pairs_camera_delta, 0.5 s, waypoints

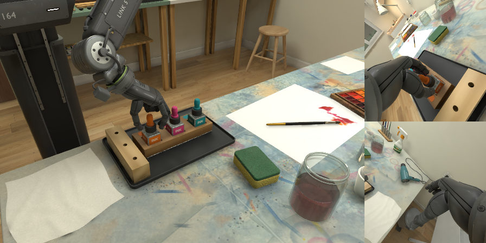R -298 -103 312, 0 82 58, 63 44 -63, 81, tips 13 -10 103, 18 89 104, 3 90 105, -11 90 102, -24 88 86. L -75 8 618, 1 82 58, -97 14 -19, 36, tips 12 -15 104, 20 -64 105, 5 -64 106, -8 -34 55, -18 -33 50. Base. Camera 442, -1 -82 -57

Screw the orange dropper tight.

R: position x=+0 y=+0 z=+0 | L: position x=+0 y=+0 z=+0 rotation rx=+0.2 ry=+14.1 rz=+9.9 grip=-29 thumb thumb_x=+2 thumb_y=-18 thumb_z=-3 index index_x=-1 index_y=+11 index_z=-1 middle middle_x=+0 middle_y=+12 middle_z=-2 ring ring_x=+0 ring_y=+0 ring_z=-2 little little_x=+0 little_y=+0 little_z=-2
